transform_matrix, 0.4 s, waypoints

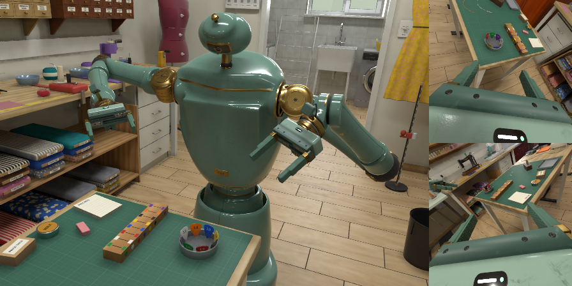R 477 -231 126, 66 71 -24, 70 -70 -15, 110. L 528 252 140, 64 -52 -56, -53 -83 16, 89. Camera 1261 411 464, -87 -35 -35, -39 92 4
right matrix: 0.268 0.697 0.665 0.477 0.067 -0.702 0.709 -0.231 0.961 -0.145 -0.235 0.126; gripper: 0.110
left matrix: 0.551 -0.532 0.644 0.528 -0.199 -0.832 -0.517 0.252 0.811 0.157 -0.564 0.140; gripper: 0.089

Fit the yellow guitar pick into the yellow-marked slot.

right matrix: 0.268 0.698 0.664 0.477 0.067 -0.701 0.710 -0.231 0.961 -0.146 -0.235 0.126
left matrix: 0.821 -0.161 0.548 0.576 0.011 -0.955 -0.297 0.231 0.571 0.250 -0.782 0.125; gripper: 0.065
